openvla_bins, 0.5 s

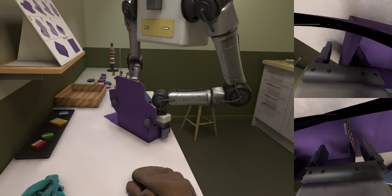R -87 100 1127, -8 95 30, -69 -27 67, 90. L 59 168 992, 0 95 30, -70 -21 68, 59. Base. Camera 507, 4 -94 -33

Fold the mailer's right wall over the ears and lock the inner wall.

112 85 133 129 129 127 132 118 124 138 116 132 115 244 128 128 128
